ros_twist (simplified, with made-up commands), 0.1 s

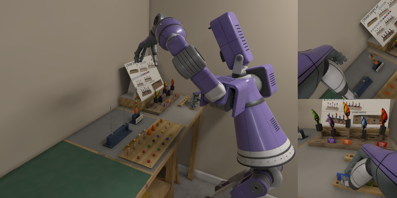R 502 -284 35, -4 58 -81, 97 22 11, 3, tips 15 33 124, 16 60 126, 7 43 74, -10 40 66. L 433 299 463, 0 0 -100, -100 0 0, 96, tips 15 12 123, 21 -106 124, 4 -106 125, -13 -107 122. Base. Camera -340 1065 711, 65 -66 -38, -70 -71 3

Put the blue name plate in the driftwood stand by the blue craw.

right_twist: {linear: {x: 0.000, y: 0.000, z: 0.000}, angular: {x: 0.00, y: 0.00, z: 0.00}}
right_gripper: {position: 0.000}
right_thumb: {thumb_x: 0.002, thumb_y: 0.022, thumb_z: -0.002}
right_index: {index_x: 0.000, index_y: -0.032, index_z: 0.000}
right_middle: {middle_x: 0.000, middle_y: 0.000, middle_z: 0.000}
right_ring: {ring_x: 0.000, ring_y: 0.000, ring_z: 0.000}
left_twist: {linear: {x: 0.000, y: 0.000, z: 0.000}, angular: {x: 0.00, y: 0.00, z: 0.00}}
left_gripper: {position: 0.096}
left_thumb: {thumb_x: 0.000, thumb_y: 0.000, thumb_z: 0.000}
left_index: {index_x: 0.000, index_y: 0.000, index_z: 0.000}
left_middle: {middle_x: 0.000, middle_y: 0.000, middle_z: 0.000}
left_ring: {ring_x: 0.000, ring_y: 0.000, ring_z: 0.000}
cmd_vel: {linear: {x: 0.000, y: 0.000}, angular: {z: 0.00}}
